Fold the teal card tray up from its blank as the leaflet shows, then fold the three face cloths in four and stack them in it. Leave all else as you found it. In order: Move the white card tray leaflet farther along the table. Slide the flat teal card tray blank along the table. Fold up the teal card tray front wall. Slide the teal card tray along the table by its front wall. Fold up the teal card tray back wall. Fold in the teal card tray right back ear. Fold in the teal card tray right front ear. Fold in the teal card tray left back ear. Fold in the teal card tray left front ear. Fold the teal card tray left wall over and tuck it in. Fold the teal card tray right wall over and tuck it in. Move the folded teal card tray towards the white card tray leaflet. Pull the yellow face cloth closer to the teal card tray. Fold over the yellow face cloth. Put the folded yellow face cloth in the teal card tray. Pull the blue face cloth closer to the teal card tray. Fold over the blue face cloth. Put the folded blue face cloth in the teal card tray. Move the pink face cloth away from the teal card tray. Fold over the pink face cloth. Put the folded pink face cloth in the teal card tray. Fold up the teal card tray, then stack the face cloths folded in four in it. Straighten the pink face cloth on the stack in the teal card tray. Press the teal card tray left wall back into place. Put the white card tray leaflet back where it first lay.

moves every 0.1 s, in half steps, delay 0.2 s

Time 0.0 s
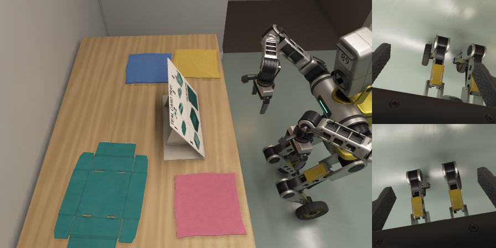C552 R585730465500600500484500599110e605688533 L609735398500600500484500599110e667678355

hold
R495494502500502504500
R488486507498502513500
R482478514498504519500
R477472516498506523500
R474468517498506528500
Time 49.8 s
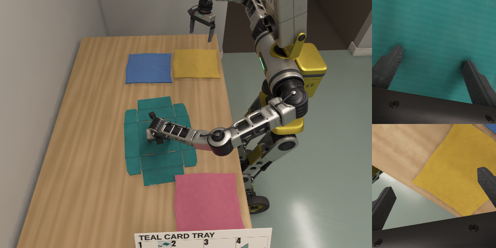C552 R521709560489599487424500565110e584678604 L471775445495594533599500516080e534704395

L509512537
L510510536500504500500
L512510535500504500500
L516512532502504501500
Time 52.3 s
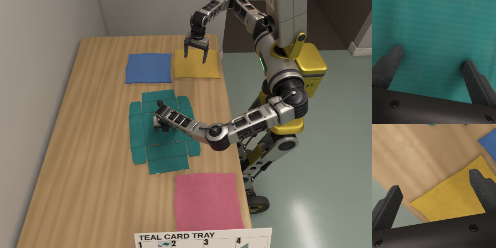C552 R513728531493600494406495534090e555677595 L478775461497594533600500509080e533705399

R480554431507476499500
R480554431506474501500
R481554432506474501500 L503512504
R481556432506476501500
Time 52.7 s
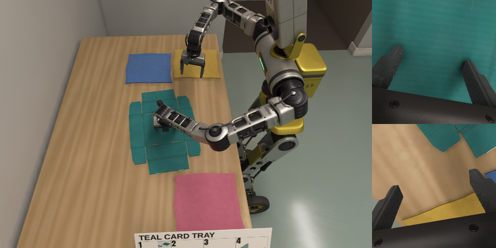C552 R509741515494600498401495515090e539679583 L478775461497594533600500509080e533705399

R482556430504476502500
R483556428500478500500
R482554430500482500500
R483558432499482502500
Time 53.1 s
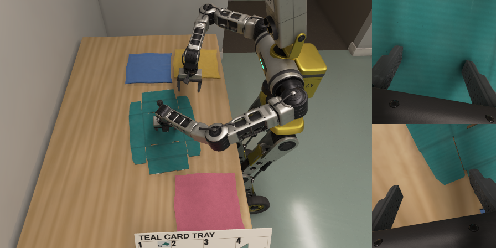C552 R505753499494600500400494497090e527685568 L478775461497594533600500509080e533705399

R486562436499480502500e475530435
R493560450500486500500e483524448
R496556467498492499500
R498544481
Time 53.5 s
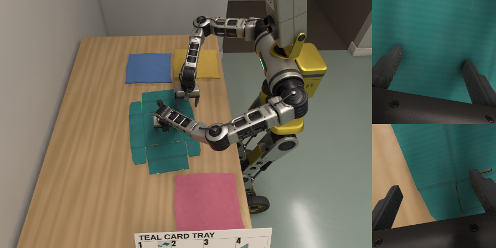C552 R503766486494600500401494484090e522692553 L478775461497594533600500509080e533705399

R500530491499498502500
R500516496
hold
hold
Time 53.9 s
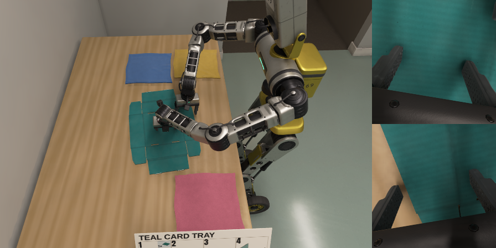C552 R503773483494600499402494481090e522696550 L478775461497594533600500509080e533705399

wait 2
R499502502
R499506502
R499508502
R500508500
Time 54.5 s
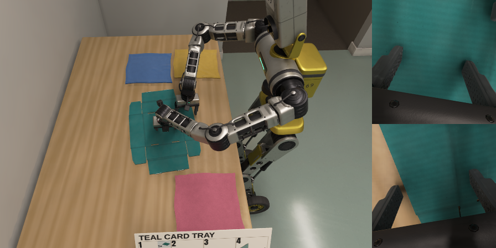C552 R503774483494600499402494482090e522696550 L478775461497594533600500509080e533705399

R500508500
R500508500
R500508500
R498508499501500498500
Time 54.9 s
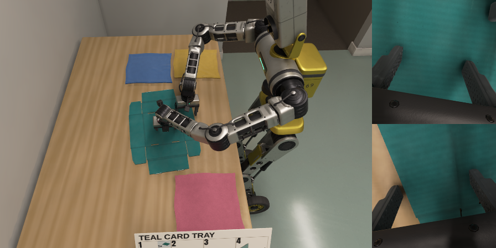C552 R503775483494600499402494482090e522697550 L478775461497594533600500509080e533705399

R497508501
hold
R498500499
hold
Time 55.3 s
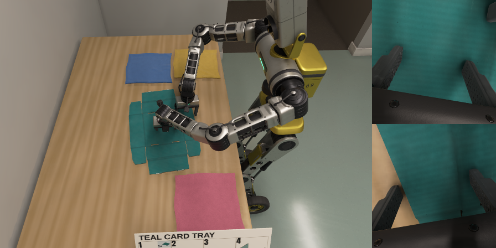C552 R503776483495600499402495482090e522698550 L478775461497594533600500509080e533705399

hold
hold
hold
R499502502
hold
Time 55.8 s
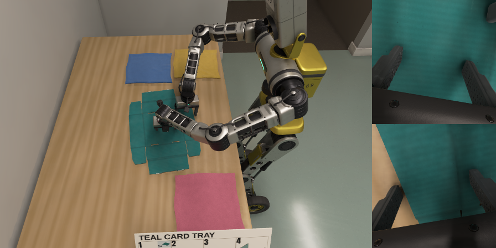C552 R503776483494600499402494482090e522697549 L478775461497594533600500509080e533705399

hold
R497502501 L504514502
R496500500
hold
R496500500
R494502499
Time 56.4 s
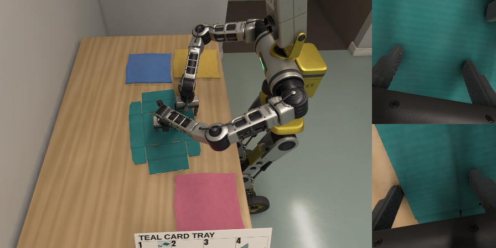C552 R502776483495600499402495482090e522697549 L478775461497594533600500509080e533705399

hold
R495500497
R494500499
R494500499
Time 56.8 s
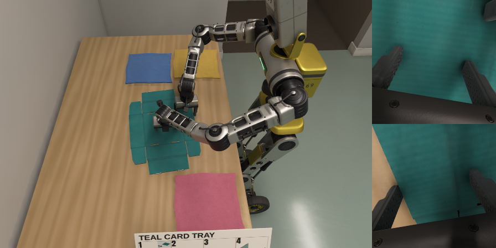C552 R502776483495600499402495481091e522697549 L478775461497594534600500509080e533705399

R492500498
hold
R498500499500500500500
R498500499499500502500
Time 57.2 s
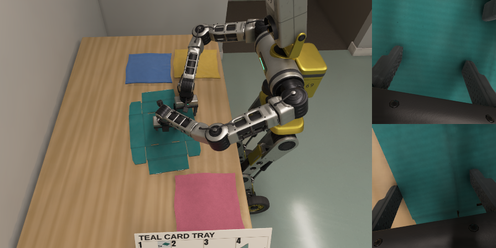C552 R501776483495600500402495481091e522698549 L478775461497594534600500509080e533705399

hold
L504512502
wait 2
R496500500
R494500499
R494498499499502502500
R494494499 L504514502
R492488498
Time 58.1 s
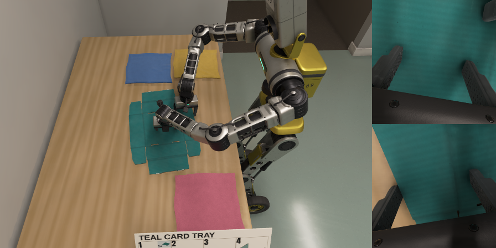C552 R502776483495600499402495481091e522698549 L478775461497594534600500509080e533705399

R492484498
R492482498
R490480498
R488480497
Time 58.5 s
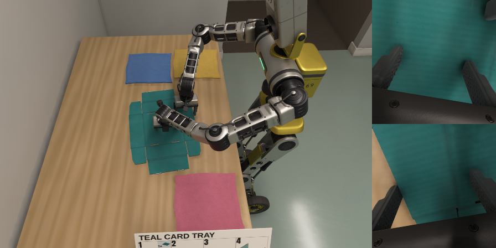C552 R501774483495600499402495482091e522696550 L478775461497594534600500509080e533705399

R486480496
R487480498 L504514502500502500500
R489480499
R489482499 L504514502
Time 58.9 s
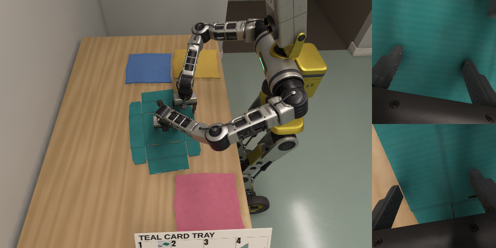C552 R499769482494600499402494482090e521694549 L478775461497594534600500509080e533705399

R487484498
R487486498
R487488498
R492492498
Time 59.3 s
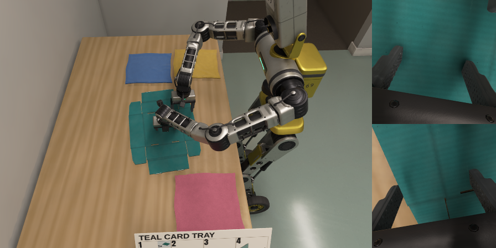C552 R497765482494600499402494482090e521692549 L478775462497594534600500509080e533705399

hold
hold
hold
hold
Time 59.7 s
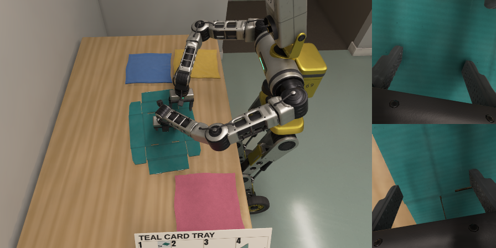C552 R496764482494600499402494482090e520692549 L478775462497594534600500509080e533705399

hold
R497502501
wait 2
R500502500
hold
R500502500
R507504499
R518510500
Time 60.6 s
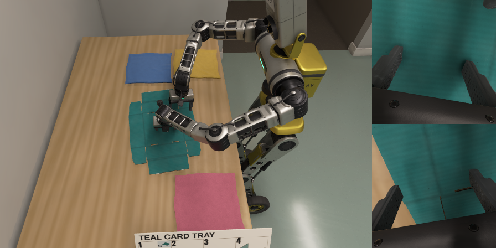C552 R496764482494600499402494482090e521692549 L478775462497594534600500509080e533705399

R525518499500498500500
R528526498
R522536499
R513540502501500498500
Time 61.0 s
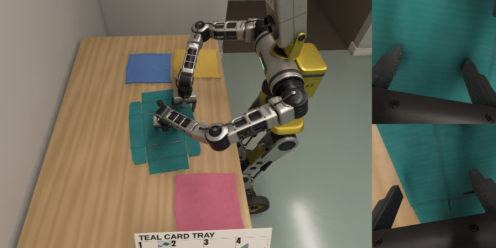C552 R501767481494600499402494481090e521694549 L478775462497594534600500509080e533705399

R504534500
R500524500e500506496
R498512499
R498504499
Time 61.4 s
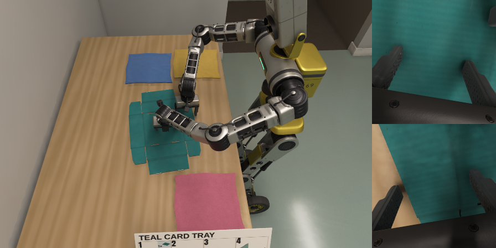C552 R503775481495600499402495481090e522698548 L478775462497594534600500509080e533705399

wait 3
R499502502
R499504502
hold
R498504499498500499500
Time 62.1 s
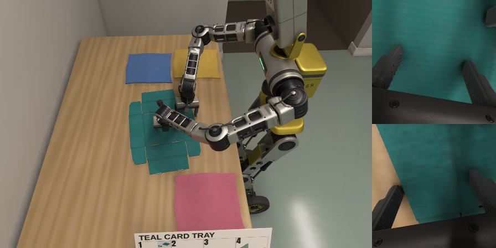C552 R503775481495600499402495481090e522698548 L478775462497594534600500509080e533705399

R498506499
hold
R499506502
hold
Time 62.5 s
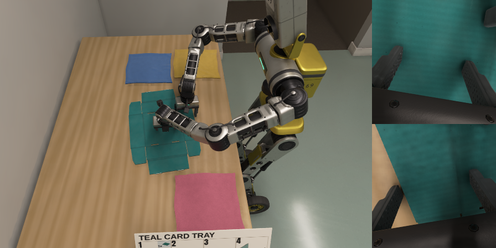C552 R503776481495600498402495481090e522698548 L478775462497594534600500509080e533705399

hold
R497506501
R494506499501500503500
R491506500
R489504499
R489504499
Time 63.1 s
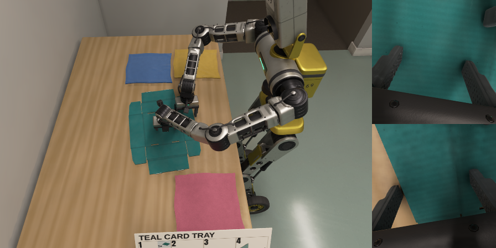C552 R502776481496600499402496481091e522698548 L478775462497594534600500509080e533705399

R489504499
hold
hold
hold
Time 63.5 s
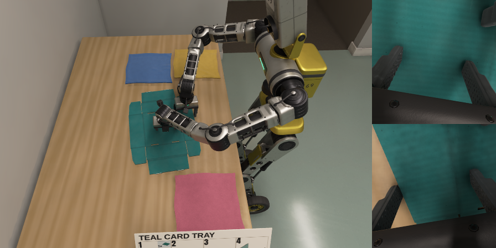C552 R502776481496600499402496481091e521698548 L478775462497594534600500509080e533705399

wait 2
R491504500
hold
R491502500
R491498500
R489496499
R491494500
R492494498
hold
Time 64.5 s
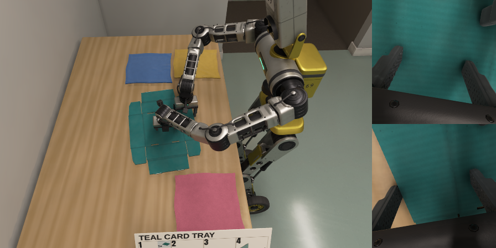C552 R501775481496600499402496481091e521698548 L478775462497594534600500509080e533705399

hold
L504516502
L504522502
L504524502
L504526502
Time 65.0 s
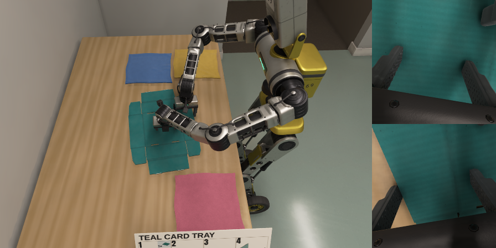C552 R501775481495600499402495481091e521698548 L478775462497594534600500509080e533705399

L504528502
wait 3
R492496498
R492492498
R490490498
R490490498
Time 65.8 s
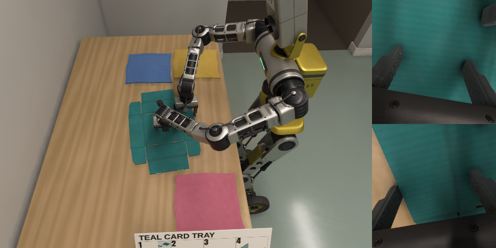C552 R501775481495600499402495481091e521697548 L478775462497594534600500509080e533705399

hold
hold
hold
R490494498
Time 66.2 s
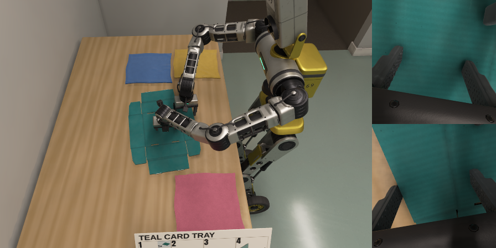C552 R501773481495600499402495481091e521697548 L478775462497594534600500509080e533705399

R488490497
R486488498
R486486498
R484484497
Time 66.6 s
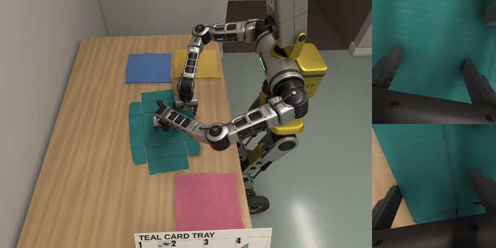C552 R501772481495600499402495481092e521696548 L478775462497594534600500509080e533705399

R482482496
R482482496
R482484496
R484490497
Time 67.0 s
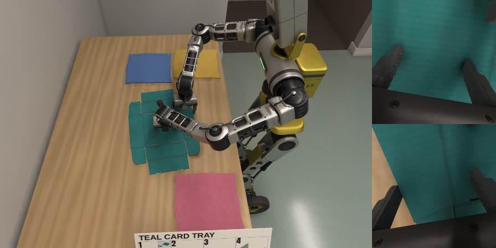C552 R500769481496600500402496481092e521695548 L478775462497594534600500509080e533705399

hold
hold
R482494496
R478490496
